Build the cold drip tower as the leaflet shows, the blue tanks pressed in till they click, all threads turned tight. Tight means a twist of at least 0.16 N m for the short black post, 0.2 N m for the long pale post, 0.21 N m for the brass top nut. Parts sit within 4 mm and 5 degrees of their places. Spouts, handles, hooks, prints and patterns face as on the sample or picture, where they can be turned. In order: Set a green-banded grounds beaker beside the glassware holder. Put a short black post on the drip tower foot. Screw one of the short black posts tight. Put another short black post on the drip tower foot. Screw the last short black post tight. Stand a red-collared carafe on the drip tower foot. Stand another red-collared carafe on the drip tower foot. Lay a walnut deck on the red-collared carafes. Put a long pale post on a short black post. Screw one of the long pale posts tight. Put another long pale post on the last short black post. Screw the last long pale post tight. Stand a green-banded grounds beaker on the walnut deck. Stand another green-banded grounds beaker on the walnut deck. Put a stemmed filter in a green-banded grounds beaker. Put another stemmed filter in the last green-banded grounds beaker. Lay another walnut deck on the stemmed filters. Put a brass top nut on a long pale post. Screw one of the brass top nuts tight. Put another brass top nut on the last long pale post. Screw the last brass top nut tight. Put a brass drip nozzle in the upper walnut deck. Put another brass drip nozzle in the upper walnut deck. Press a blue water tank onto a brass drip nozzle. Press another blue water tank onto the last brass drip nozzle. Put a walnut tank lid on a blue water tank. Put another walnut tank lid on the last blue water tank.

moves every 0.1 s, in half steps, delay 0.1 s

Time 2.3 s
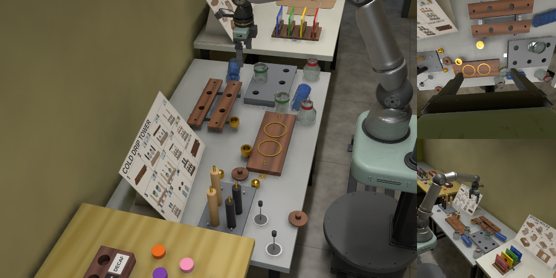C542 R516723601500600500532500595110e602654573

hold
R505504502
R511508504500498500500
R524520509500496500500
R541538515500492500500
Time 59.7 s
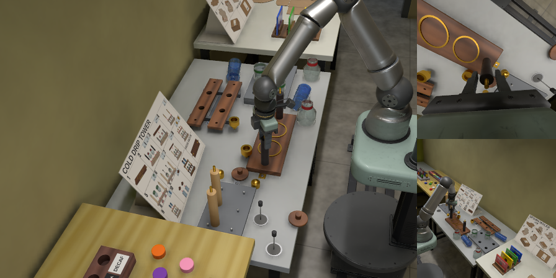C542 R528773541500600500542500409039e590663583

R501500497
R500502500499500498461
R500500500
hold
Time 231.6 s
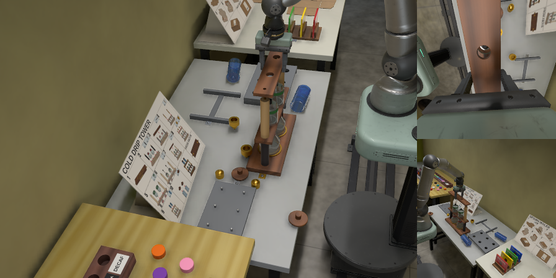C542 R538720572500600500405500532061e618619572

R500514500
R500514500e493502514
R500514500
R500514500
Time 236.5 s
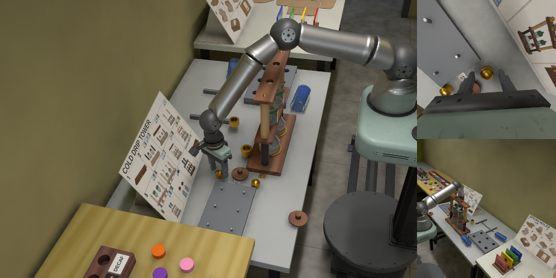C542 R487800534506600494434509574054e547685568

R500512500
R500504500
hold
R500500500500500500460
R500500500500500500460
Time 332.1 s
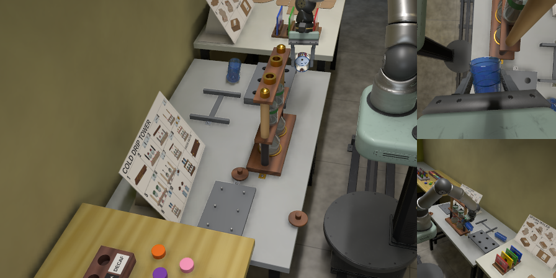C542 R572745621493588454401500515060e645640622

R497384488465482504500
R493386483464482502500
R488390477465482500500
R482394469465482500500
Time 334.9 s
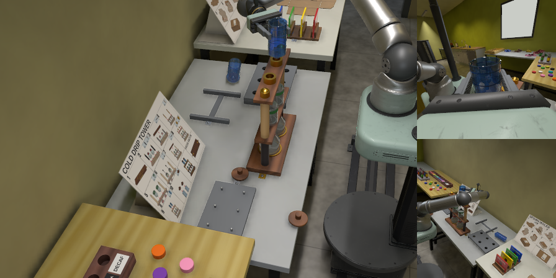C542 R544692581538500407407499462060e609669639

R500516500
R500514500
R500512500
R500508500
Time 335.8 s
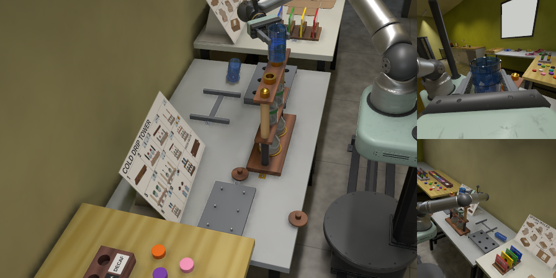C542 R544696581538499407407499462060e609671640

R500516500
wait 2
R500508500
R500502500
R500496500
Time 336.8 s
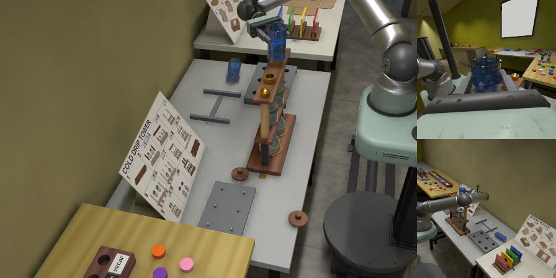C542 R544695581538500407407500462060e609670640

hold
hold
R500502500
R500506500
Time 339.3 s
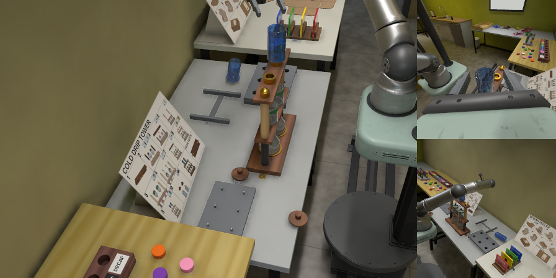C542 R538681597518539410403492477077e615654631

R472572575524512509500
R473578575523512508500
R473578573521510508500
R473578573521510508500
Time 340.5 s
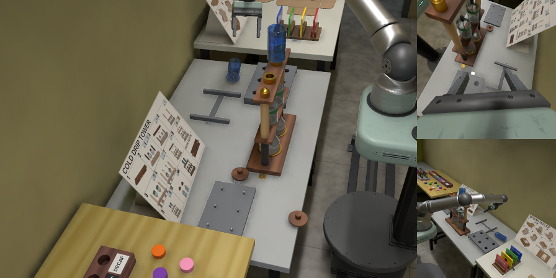C542 R520731647489579439401483496083e604674639

R473576575522512506500
R473578575521514504500
R473578575523514503500
R474580572523514503500
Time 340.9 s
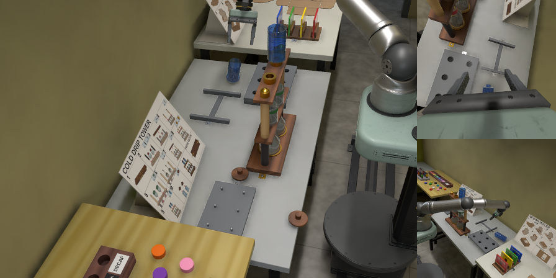C542 R514749664482587454402481502083e598684641

R475582569523514503500
R477584567523514503500
R480584559523514503500
R484576544520512502500
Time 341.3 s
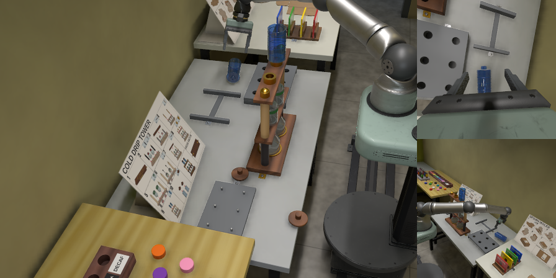C542 R509767679476593472403478509083e592695640

R490564528516510502500
R495548513
R499530503503502501500
R497514499
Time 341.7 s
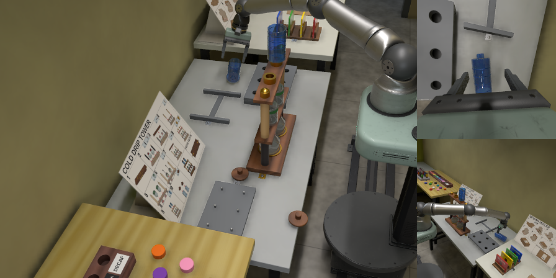C542 R507780685474595482404476512083e590700640

hold
R500500500
hold
R500502500
R498512501
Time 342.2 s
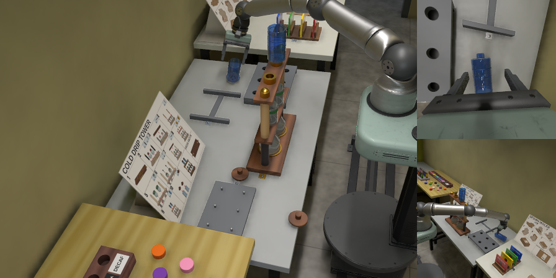C542 R507781685474595482404476512083e590700640

R498526501
R498542501
R500554500500502500500
R501556502
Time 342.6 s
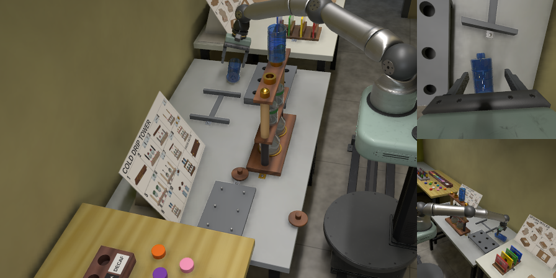C542 R507788685474595482404476512083e589706640

R501550502
R500538500
R499526498
R500512500
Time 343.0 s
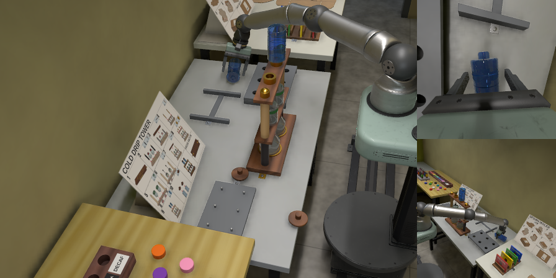C542 R507798685474595482404476513083e587713639

R500504500
hold
R500500500500500500460
R500500500500500500460
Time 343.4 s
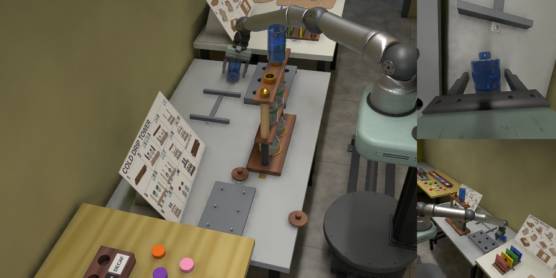C542 R507799685474595483404476513081e587713639

R500500500500500500460
R500500500500500500490
R500500500500500500490
R500500500500500500490
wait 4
R500488500
R499474498
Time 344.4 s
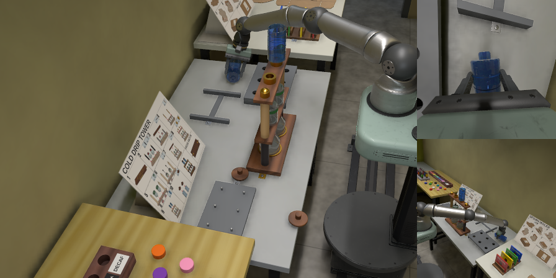C542 R507799685474595483404476513060e587713639

R495458489506500498500
R489448474512500497500
R481440451517500495500e510402493
R478438433523502492500
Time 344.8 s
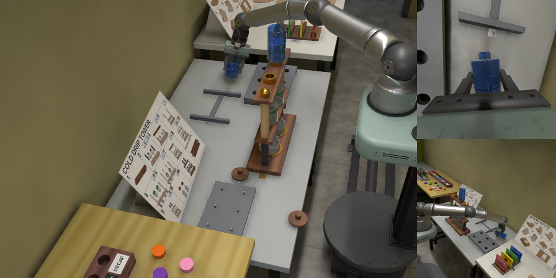C542 R505789681475596489403477511060e589697639

R474438424525502493500
R473438422525500493500
R473440422524500494500
R470442419524502494500
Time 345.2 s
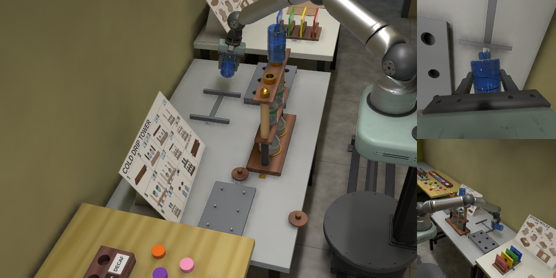C542 R499776664480598508402480508060e584673628

R470442419524502494500
R470440419525500493500
R475440422525500493500
R476440419525500493500
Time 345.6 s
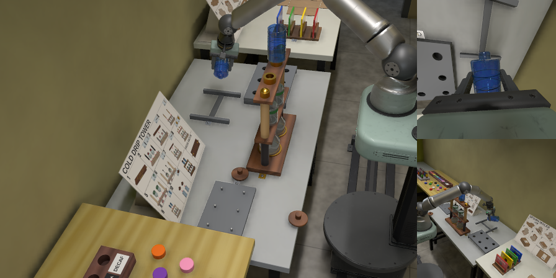C542 R493763646484595526402482505060e576659608

R483438420525500493500
R489436420525500493500
R497434418526500495500e495460424
R505434420528498494500
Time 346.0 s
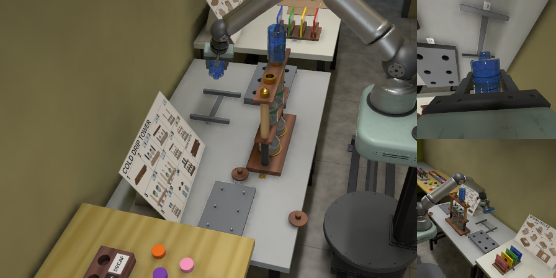C542 R489749628488589544401486502060e573649590

R512434421528498494500
R519434422528500494500
R530434424529500496500
R537434425527498497500
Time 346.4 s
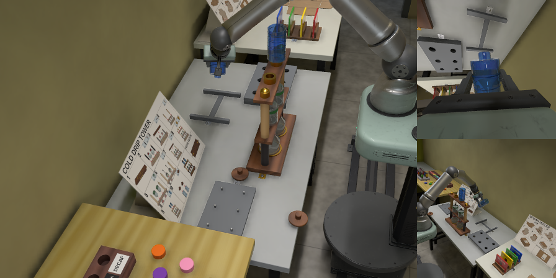C542 R493734611491578562401490498060e576640574

R545434428526498495500
R549438433526498495500
R555438435526498495500
R559438435525498498500
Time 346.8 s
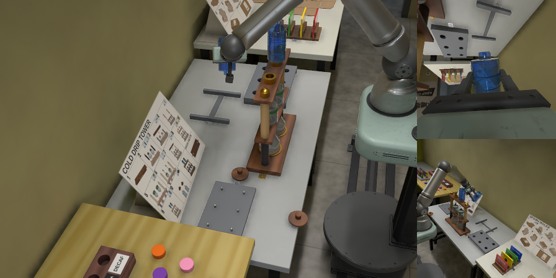C542 R503720595491563577400493494060e585632562

R562438436525498498500
R562438436526498495500
R559440435526498495500
R559440435527498497500
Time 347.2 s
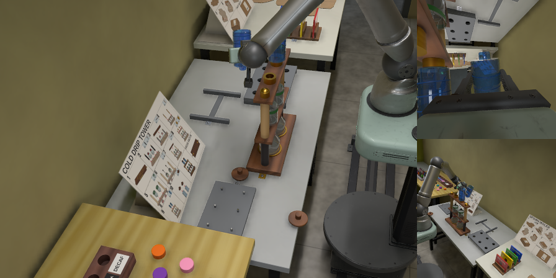C542 R517706581490547588401496491060e594627554

R563442434528498499500
R561446434527498497500
R552460443525498498500
R540478457521498498500
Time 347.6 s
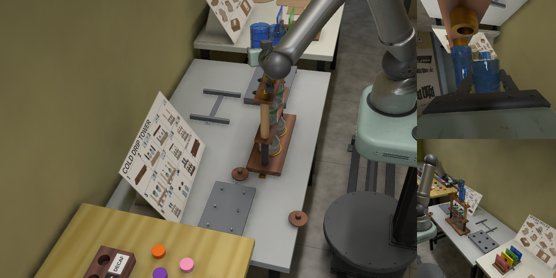C542 R530693566488528595401498488060e601624548

R521502478514498498500
R506518493
R500518500
hold
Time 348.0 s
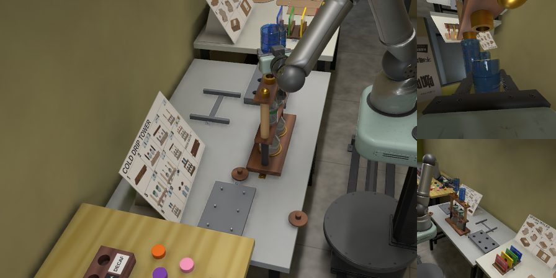C542 R534694562487520597401500486060e599625546

hold
hold
R500510500
R500524500
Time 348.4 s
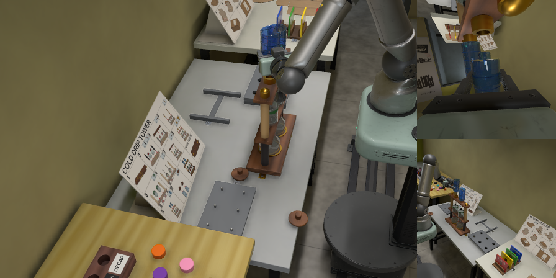C542 R534695562487520597401500487060e598626546

R498532501
R498534501
R500528500
R500522500
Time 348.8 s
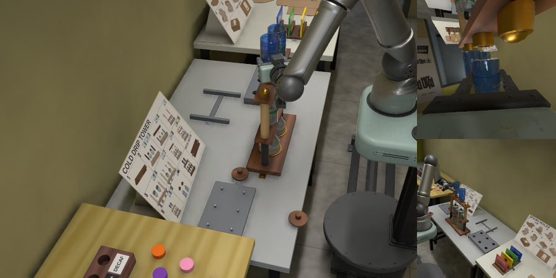C542 R534702562487520597401500486060e594628545

R500518500
R500516500
R500514500
R500512500
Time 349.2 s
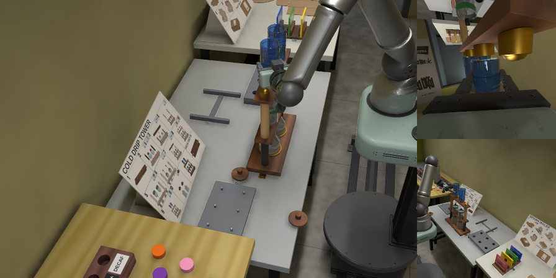C542 R534706562487520597401500487060e592629544

R500508500
hold
hold
R500506500
R500510500
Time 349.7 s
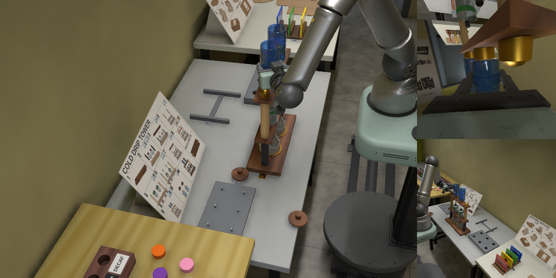C542 R534707562487520597401500487060e591630544

R500514500
R500516500
R500518500
hold
hold
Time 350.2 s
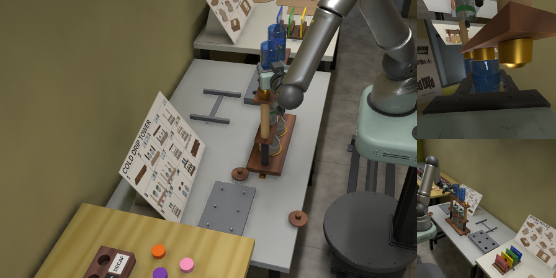C542 R534707562487519597401500487060e590630543

R500510500
R500504500
R500496500
R500492500
R500490500
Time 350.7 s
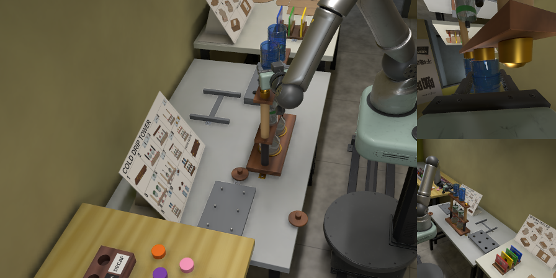C542 R534707562487520597401500486060e591630544

hold
hold
hold
R500504500
R500508500
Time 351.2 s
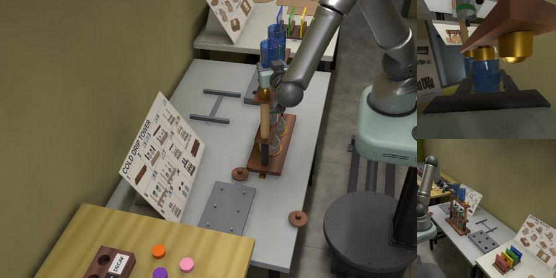C542 R534706562487520597401500487060e591629544

R500506500
hold
hold
R500502500500502500516
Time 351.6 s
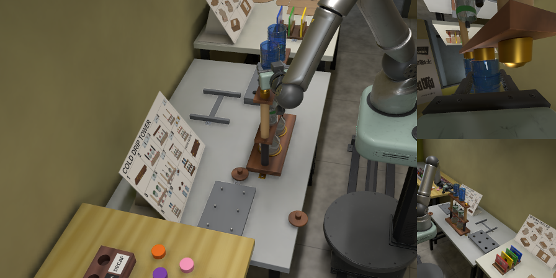C542 R534707562487520597401500486060e591630544

hold
R500500500499500498500
hold
hold
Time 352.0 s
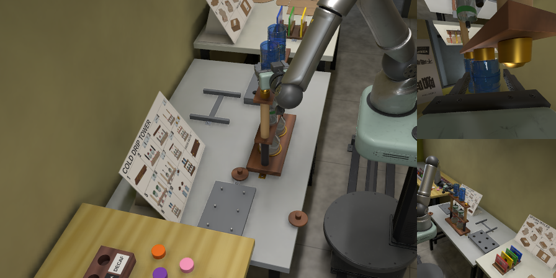C542 R534707562487520597401501487076e591630544

R500502500
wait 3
R500486500
R500470500
R501444497
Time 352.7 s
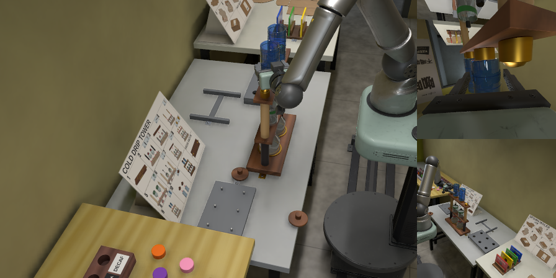C542 R534705562487520597401501487076e593629544

R499422494
R502416488
R502422480
R504436468
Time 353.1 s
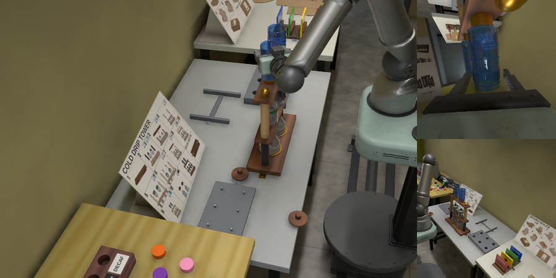C542 R534689560487521597401501487076e602624546

R506454458498500501500
R508484449489502500500
R510510441480504498500
R509530444470504496500
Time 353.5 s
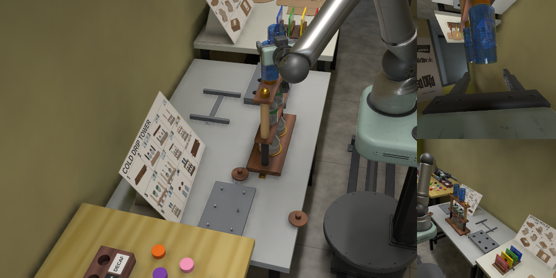C542 R535681550488526596401500488076e604624544

R509542450463504496500
R509548455463506496500
R509550455463506496500
R507552456462504497500
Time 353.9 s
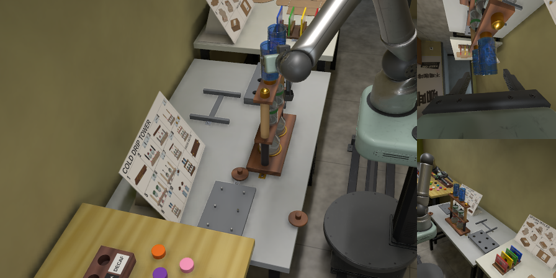C542 R537691539493551586400501492076e603624544

R508552457461504500500
R508552457462506499500
R508552457462506497500
R508554457462506497500
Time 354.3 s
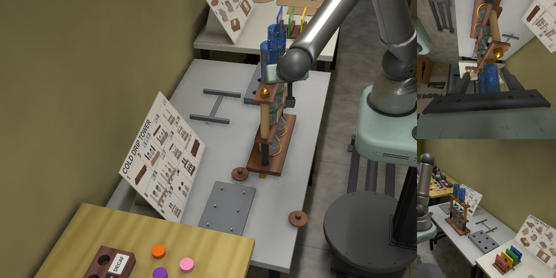C542 R539702529497573568400500496076e603624545

R508554457462504499465
R507554456461504501500
R506550458461506501500
R507550460462506499500e497498519
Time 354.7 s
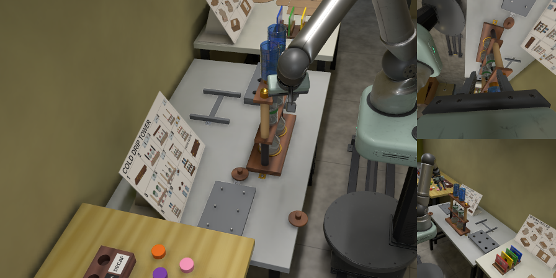C542 R541714520499590544400500500041e603623547

R506552458462504499500
R506552458461504501500
R506552458461506501500
R507558456466506502500
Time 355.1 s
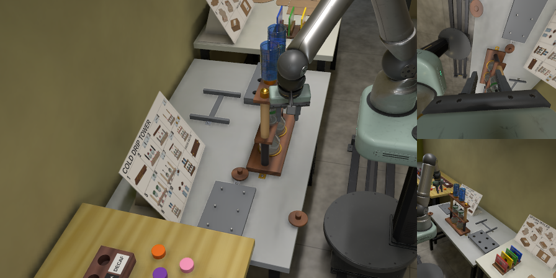C542 R542726510500599517400500503041e602623551

R507566451472504501500
R508576449485502500500
R509588446494500501500
R511596445
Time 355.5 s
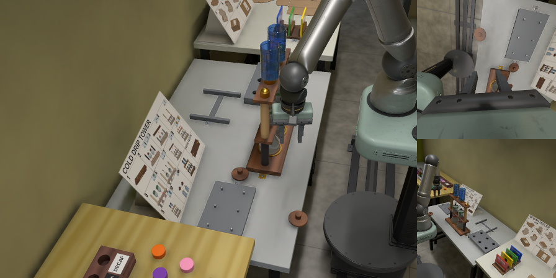C542 R544742500500600500400500506041e593628548

R512596447
R509596450
R509596450
R509598455
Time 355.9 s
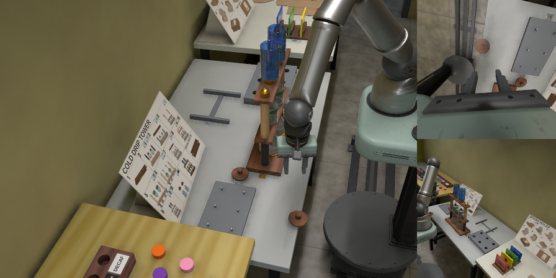C542 R546763488500600500400500506041e580639536

R508598462
R505588472
R505574481
R502554490
